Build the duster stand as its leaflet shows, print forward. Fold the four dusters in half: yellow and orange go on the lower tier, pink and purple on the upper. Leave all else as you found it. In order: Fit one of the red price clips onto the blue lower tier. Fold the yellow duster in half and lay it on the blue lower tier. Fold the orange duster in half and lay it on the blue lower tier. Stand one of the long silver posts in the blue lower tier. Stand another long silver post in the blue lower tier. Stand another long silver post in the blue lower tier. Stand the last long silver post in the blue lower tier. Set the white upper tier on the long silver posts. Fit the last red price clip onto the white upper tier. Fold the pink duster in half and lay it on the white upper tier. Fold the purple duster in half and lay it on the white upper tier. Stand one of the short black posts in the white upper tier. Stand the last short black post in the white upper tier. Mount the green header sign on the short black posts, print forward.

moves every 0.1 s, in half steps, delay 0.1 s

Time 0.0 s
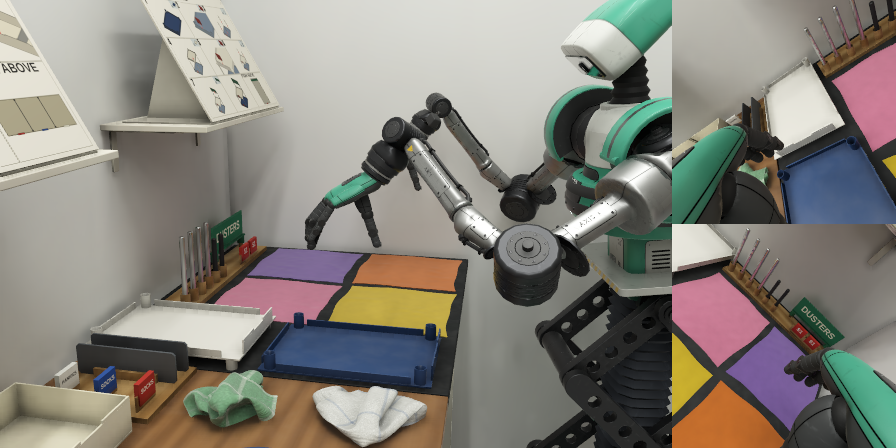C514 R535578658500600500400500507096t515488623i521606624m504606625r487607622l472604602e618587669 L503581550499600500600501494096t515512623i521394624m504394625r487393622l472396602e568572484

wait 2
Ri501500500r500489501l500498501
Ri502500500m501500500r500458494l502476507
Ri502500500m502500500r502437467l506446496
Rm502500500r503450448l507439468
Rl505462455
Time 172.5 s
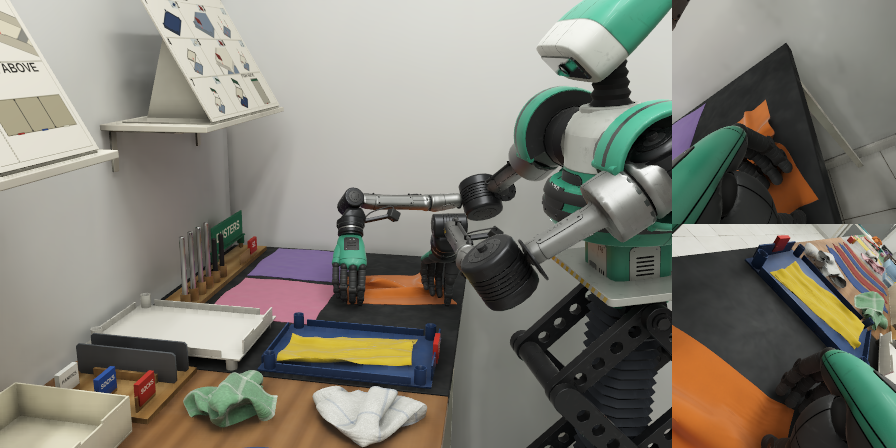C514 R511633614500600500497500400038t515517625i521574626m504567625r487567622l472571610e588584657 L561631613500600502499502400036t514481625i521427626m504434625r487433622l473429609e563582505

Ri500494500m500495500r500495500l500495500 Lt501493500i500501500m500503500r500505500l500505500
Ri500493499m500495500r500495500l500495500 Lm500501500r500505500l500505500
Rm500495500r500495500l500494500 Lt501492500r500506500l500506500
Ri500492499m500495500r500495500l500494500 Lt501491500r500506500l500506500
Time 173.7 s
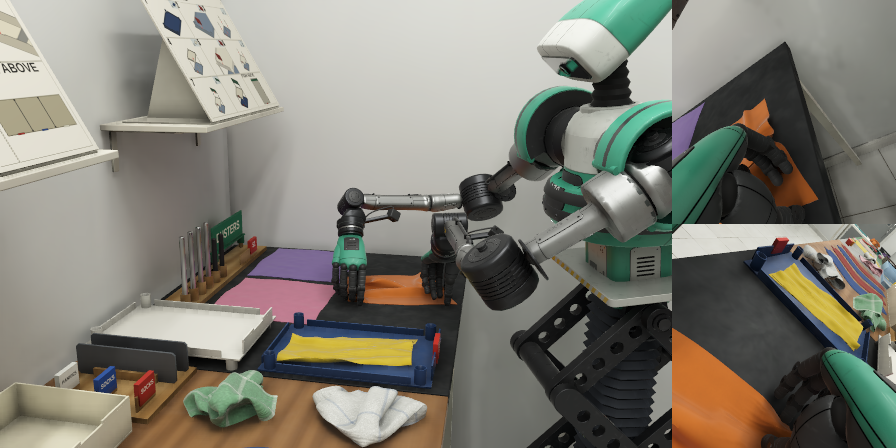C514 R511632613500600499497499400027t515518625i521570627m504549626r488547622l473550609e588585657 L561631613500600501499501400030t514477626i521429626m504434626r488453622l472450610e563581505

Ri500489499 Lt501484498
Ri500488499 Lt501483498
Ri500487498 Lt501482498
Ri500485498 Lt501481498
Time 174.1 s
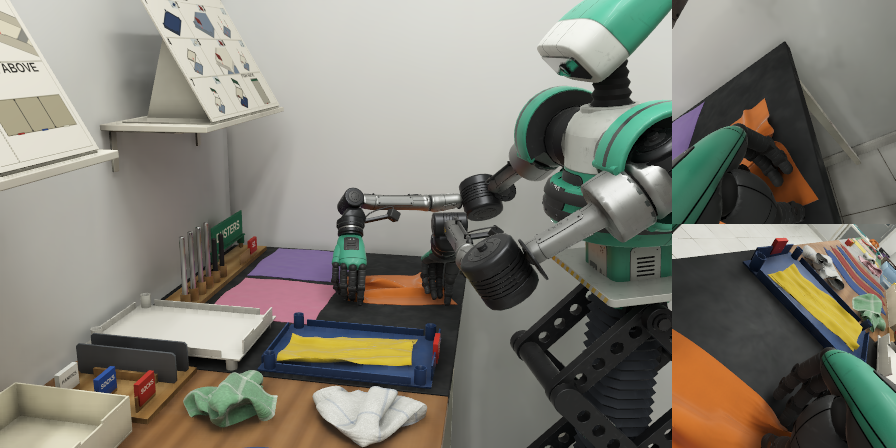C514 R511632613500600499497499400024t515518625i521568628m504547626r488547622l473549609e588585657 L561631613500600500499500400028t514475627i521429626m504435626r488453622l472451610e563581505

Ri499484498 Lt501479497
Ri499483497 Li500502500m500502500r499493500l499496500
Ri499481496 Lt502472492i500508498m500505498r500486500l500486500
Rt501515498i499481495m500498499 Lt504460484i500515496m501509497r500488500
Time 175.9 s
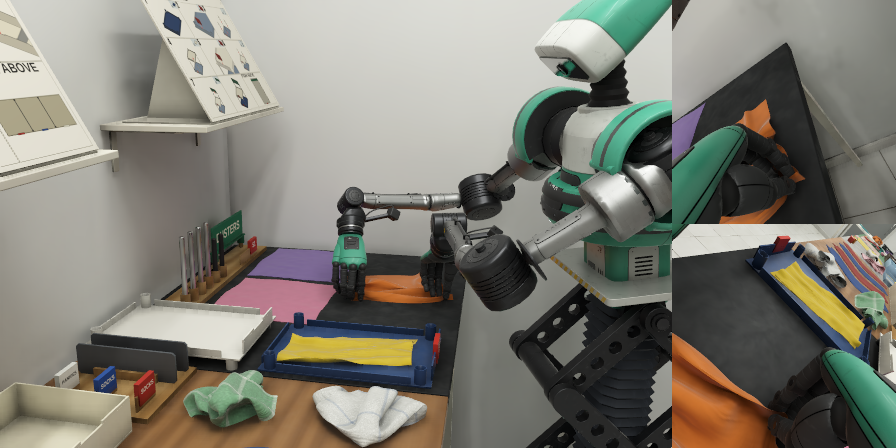C514 R511632615500600500497500400000t517537623i523551626m503546625r488547622l473549609e589584658 L561631613500600501499501400000t516449623i521436625m503440625r487442622l473440610e563582504

R500464500t501519493m501494497 L500464500t502479490i499511497m501507498
R499462502t501519493i497484493 L500462500t502480491
R499462504t501518493 L499464502e489480503
R498464506 L499464504
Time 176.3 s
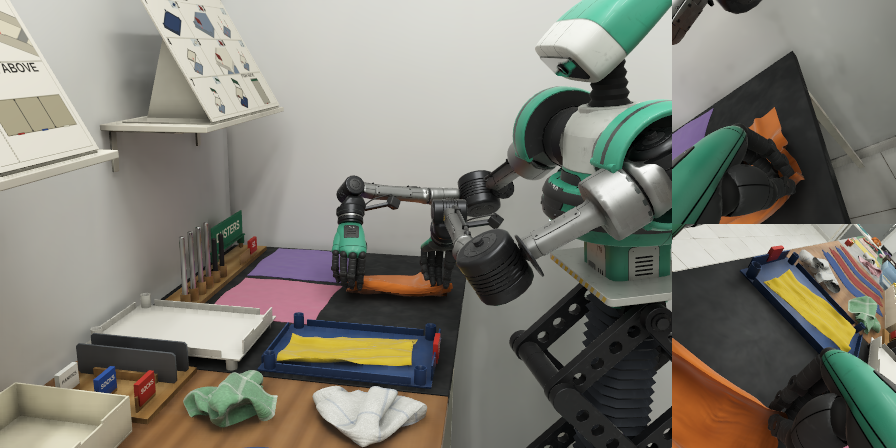C514 R511625615500600500497500400000t516537623i521551626m503546626r488547622l473549609e588582659 L561623613500600501499501400000t516450624i521436625m503441625r487443622l473441610e562579505

R498466506t501517493m501494496 L500464506i500511497
R498466506 L500464508e483472508
R498464508t501517494 L498466508t502481491e479460509
R496468507m502495497 L496470507e483466508
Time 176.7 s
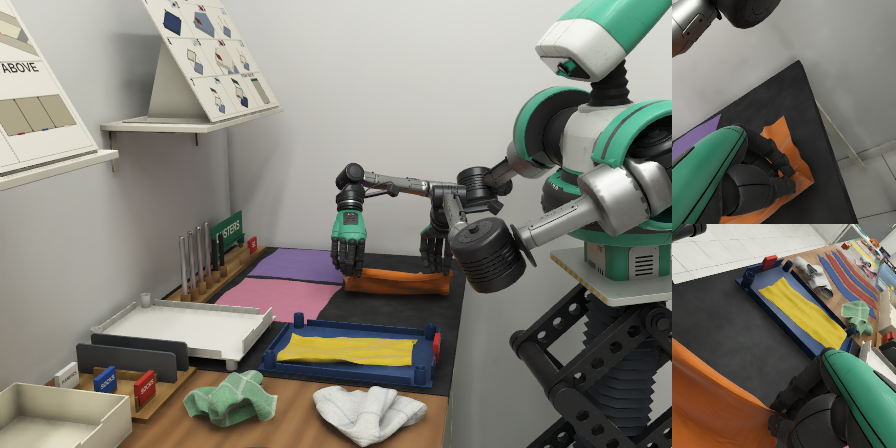C514 R511617616500600500497500400000t516537623i520551626m503546625r488547622l473549609e587580660 L561616615500600501499501400000t516450624i521436625m503441626r487443622l473441610e559575506

R496474507 L498474506
R497484505 L499482504
R499488504 L499486504
R500494500i499484493
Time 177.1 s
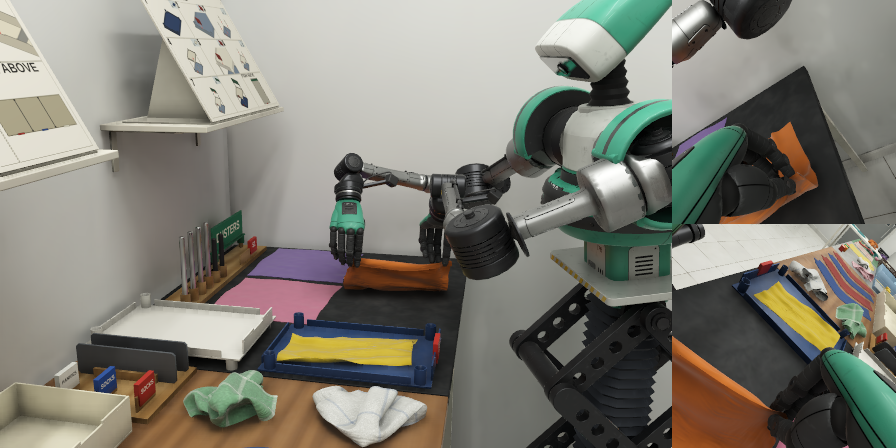C514 R510613617500600500497500400000t517537623i520551626m504547625r488547622l473549609e586578661 L560611616500600501499501400000t516450624i521436625m503441625r487443622l473441610e557570507

hold
hold
R500500500i493488495
hold
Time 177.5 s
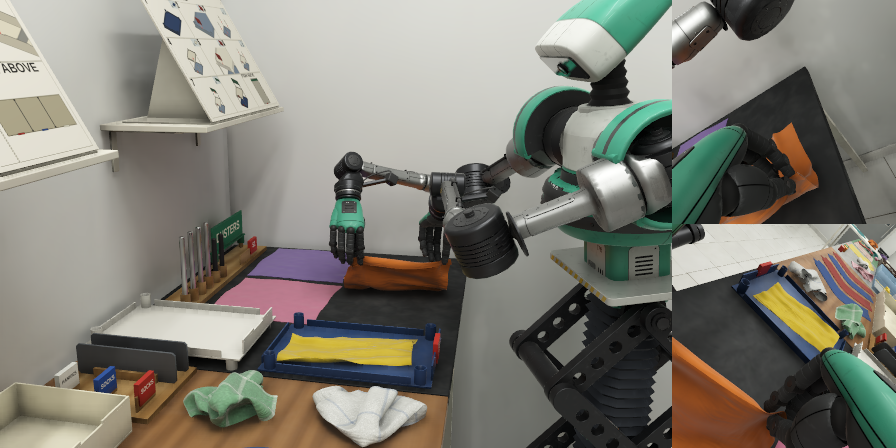C514 R510612617500600500497500400000t517536623i527548625m504545625r488547622l473549609e586578661 L560611616500600501499501400000t516450624i521436625m503441625r487443622l473441610e557570507

hold
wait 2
R499492502 L500492500
R501484504t500515494i493489495 L499482502t501483492i499509497m501506497e491478504
R500474506t500514495i493490496m500496498 L501472504t501484494i499509498m501505498e484462506
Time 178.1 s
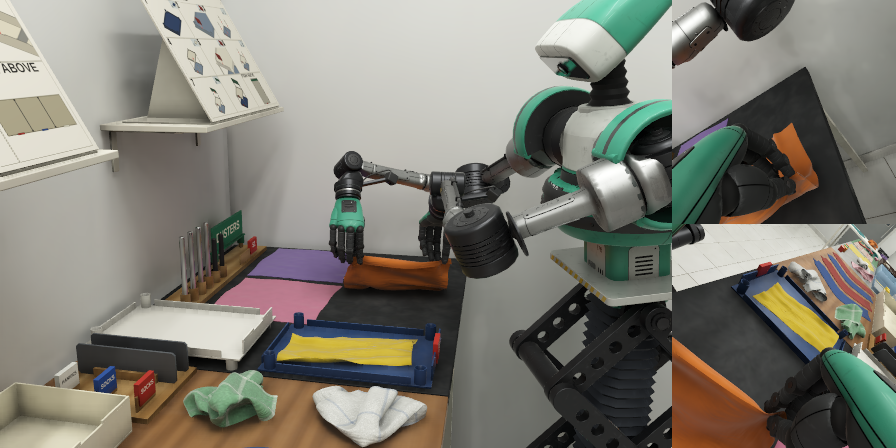C514 R510611618500600500497500400000t517536623i526548625m504545625r488547622l473549609e585578661 L560610616500600501499501400000t516450624i521436625m503441625r487443622l473441610e557569507

R500466506t500513495m500497498 L500466506t501485494i499508498e486462507
R500458508t501512496 L500458508t501486494e487460509
R500452508t501511496 L498448508l500501500e487450509
R498444508 L496442507i500508498e485444509
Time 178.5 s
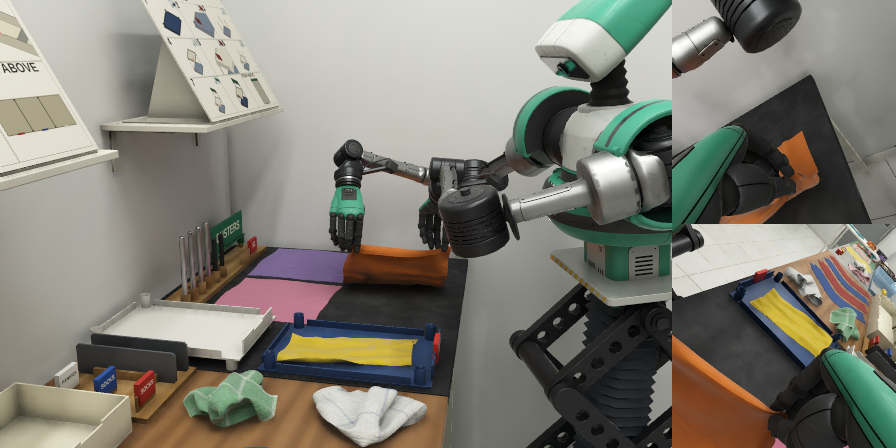C514 R510604619500600500497500400000t516537623i520550626m504545624r488547622l473549609e585576662 L560602618500600501499501400000t516450624i521436625m504441626r487443622l473441610e554562509

R498440508 L495438505t500487495e486436507
R496442507m501498499 L495438505e488432505
R495442505t500510497 L495440505e493432504
R495446503 L495446503r500501500e495438503
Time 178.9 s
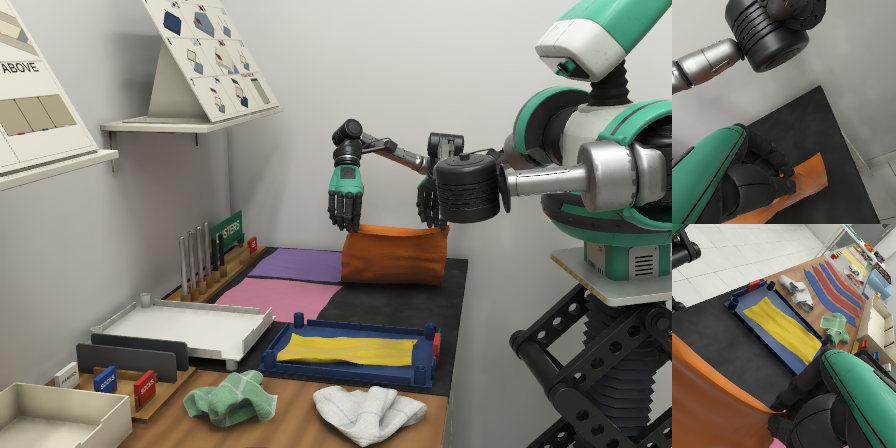C514 R509592621500600500497500400000t516536623i520550625m504545624r488547622l473549609e582572662 L559589619500600501499501400000t517450624i521436625m504441626r487443622l473442610e551549510

R493450502 L494450500e498442501
R492454500 L490452497e499446498
R491454495e481474501 L487454494e500450494
R490456485e481468503 L484458481e499464481
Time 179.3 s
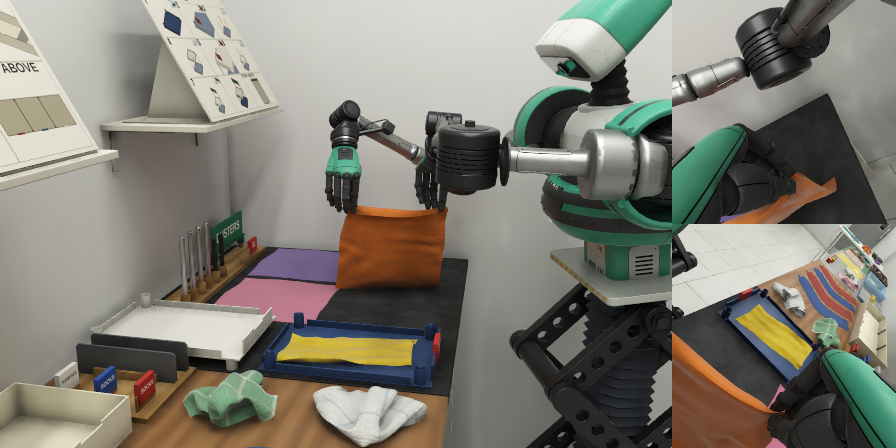C514 R508582621500600500497500400000t516536623i520550625m504545625r488547622l473549609e577569661 L558579619500600501499501400000t517450624i521435625m504441626r487444622l473442610e550536510

R484454475i500489496e473472493 L482456466e496488470
R480458459 L480460451t500488495e494500459
R476462450e461480475 L476464444
R474466443502500501500e463472478 L473468439
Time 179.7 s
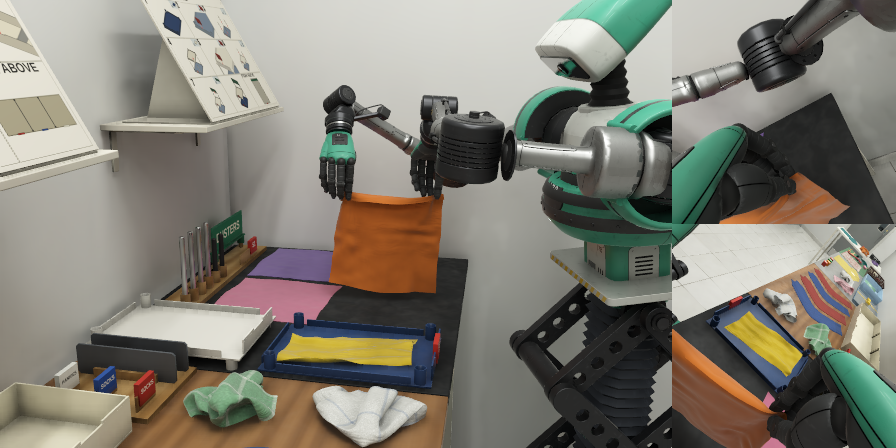C514 R504573615500600500498500400000t517536624i521550625m504545625r488547622l473549609e572564660 L554571612500600501499501400000t517450624i521436625m504441626r487444622l473442610e550532504

R474472441 L475476438
R478480442499502502500 L479484440
R479490447 L480492443498502499500
R480496449 L481498445
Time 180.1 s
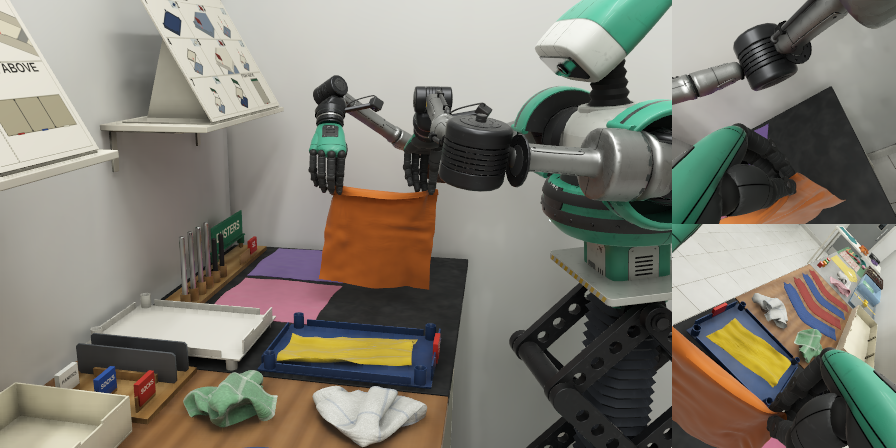C514 R499568603500600501497501400000t517536624i521550625m504545625r488547622l473549609e564559654 L549566599500600502499502400000t517450624i521436625m504441626r487444622l473442610e550532492

R482498450500502500500 L483498448
R482498450 L481500445500502500500
R482500450499502502500 L481500445500504500500
R483500448499504502500 L481500445
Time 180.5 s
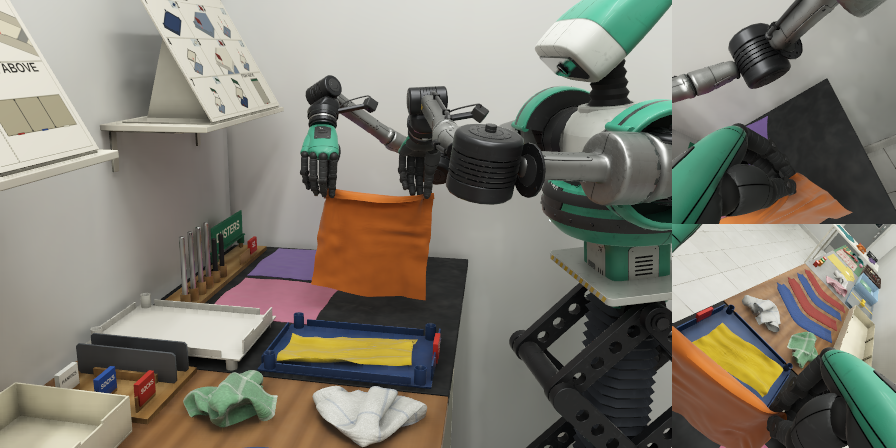C514 R495567592500600500496501400000t517536624i521550625m504545625r488547622l473549609e559559647 L545566588500600501497501400000t517450624i521436625m504441626r487444622l473442610e551534482

R483500448 L481498445498502499500e512502456
R481498447 L481500445498502499500e514500454
R481498447500502500500 L481500445
R483498448 L482500443500502500500
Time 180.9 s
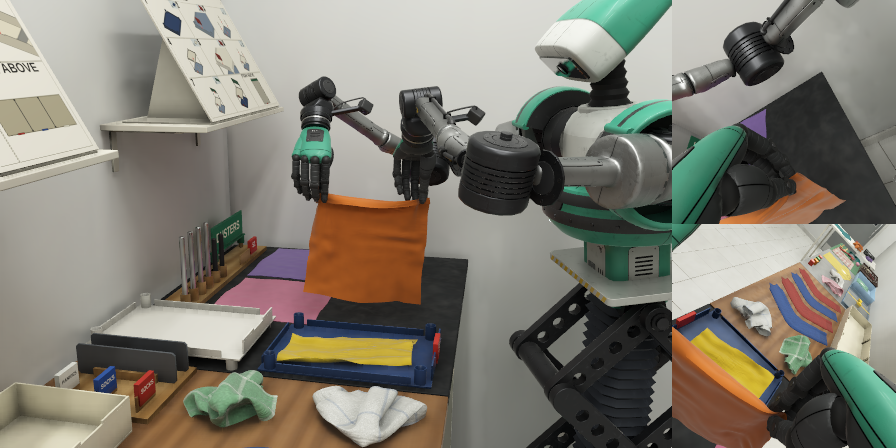C514 R491568581500600500494500400000t517536624i521550625m504545625r488547622l473549609e554558640 L541566576500600501496501400000t517450624i521436625m504441626r487444622l473442610e553536472

R483500446499504502500 L482500443500504500500
R482500443 L482500443
R482500443 L482500443498502499500
R482498443500502500500 L482500442498502499500
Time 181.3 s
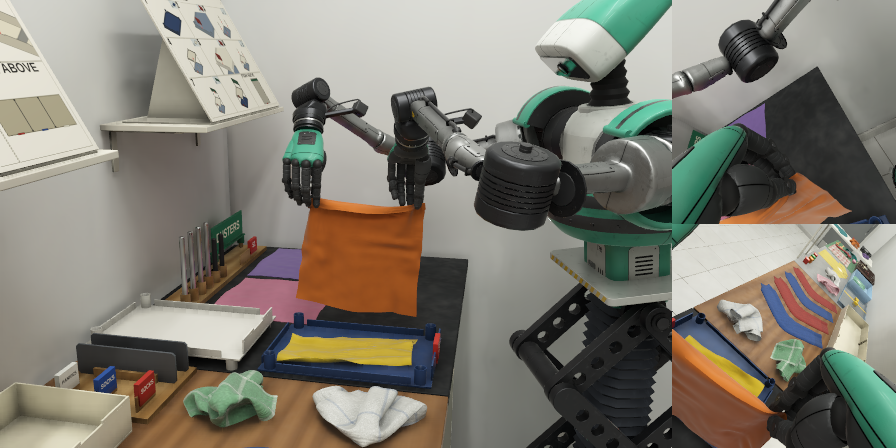C514 R488568570500600500492500400000t517536624i521550625m504545625r488547622l473549609e550557632 L537566564500600501494501400000t517450624i521436625m504441626r487444622l473442610e557538463

R484498444 L482498442
R484498442499504502500 L483500440500504500500e525502461
R484500442 L483500440
R482500442 L483500440
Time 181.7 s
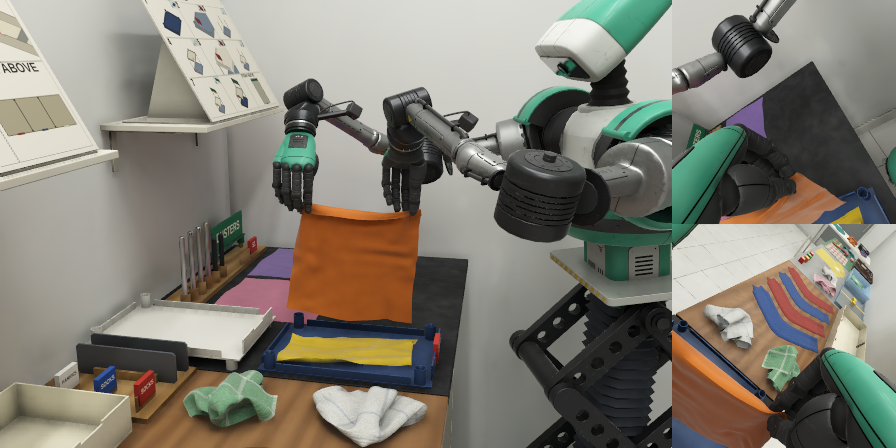C514 R484568558500600500490500401000t517536624i521550625m504545625r488547622l473549609e547554623 L534566552500600501492501400000t517450624i521436625m504441626r487444622l473442610e562540455

R483500440500502500500 L483500440498502499500
R483500438500504500500 L483500438
R485498440 L483500438498504499500
R486500444 L484500442
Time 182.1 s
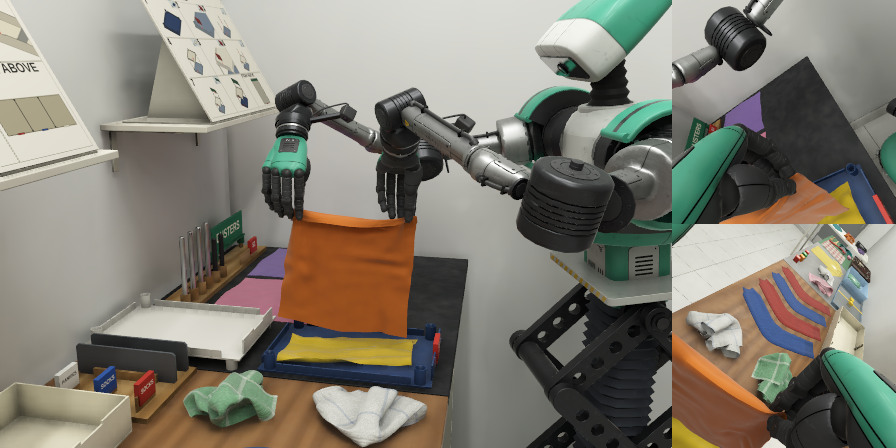C514 R481568545501600500488501401000t517536624i521550625m504545625r488547622l473549609e545551613 L530567539500600500491500400000t517450624i521436625m504441626r487444622l473442610e568541448

R488500451499502502500 L487500449
R490500460 L490500458500502500500
R492498467 L492500467e514494487
R494498476 L494500476
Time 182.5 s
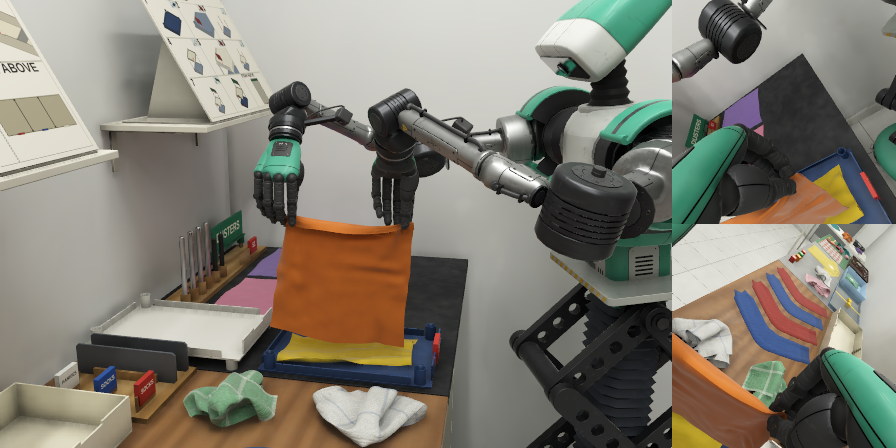C514 R478568536500600500487500401000t517536624i521550625m504545625r488547622l473549609e544547604 L528567529500600500489500401000t517450624i521436625m504441626r487444622l473442610e572542444

R494498482 L494498482
R498500491500502500500 L499500489
hold
hold
